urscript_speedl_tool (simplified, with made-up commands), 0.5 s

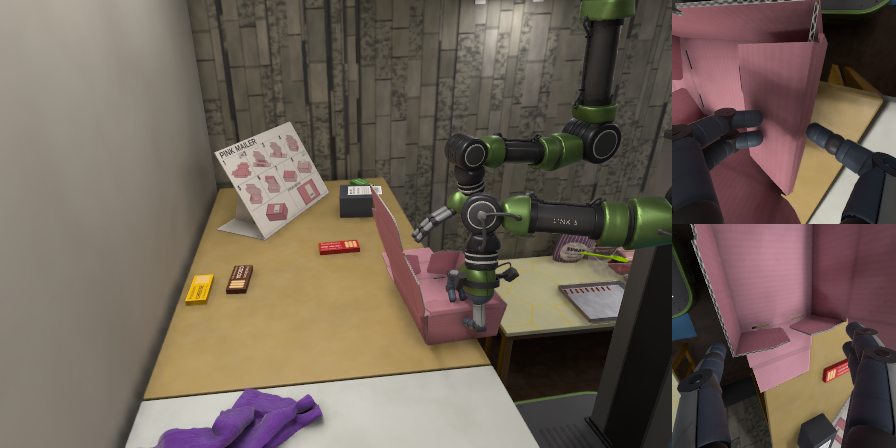R 246 537 987, -44 90 -7, -88 -44 -15, 126, tips 0 -75 145, 12 74 146, -12 74 147. L 238 586 776, -11 93 36, 13 37 -92, 41, tips 0 31 129, 12 -28 126, -12 -27 127. Base. Camera 643, -2 43 90, 100 4 0

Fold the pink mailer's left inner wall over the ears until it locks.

right: speedl(in_tool([0.000, 0.005, 0.051, 0.10, 0.00, 0.00]), a=5)
right: rq_move(0)
right: set_thumb([0.000, 0.000, 0.000])
right: set_index([0.000, 0.000, 0.000])
right: set_middle([0.000, 0.000, 0.000])
left: speedl(in_tool([0.000, 0.000, 0.000, 0.00, 0.00, 0.00]), a=5)
left: rq_move(175)
left: set_thumb([0.000, 0.000, 0.000])
left: set_index([0.000, 0.000, 0.000])
left: set_middle([0.000, 0.000, 0.000])
set_base([0.000, 0.000, 0.000])
